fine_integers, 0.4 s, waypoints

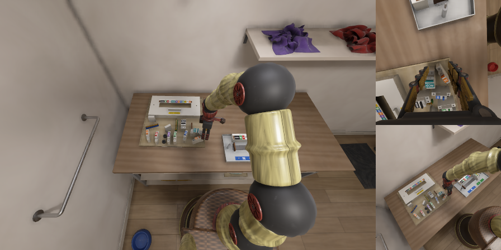R 523 121 938, 0 -1 -100, -99 10 0, 56. Base. Camera 47 198 1759, 54 4 -84, 8 -100 0
52272,12060,93798,20966,-23275,96,5570,0,0,0

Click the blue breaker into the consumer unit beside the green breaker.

53377,26910,93207,20083,-24092,11,5571,16,-9,1
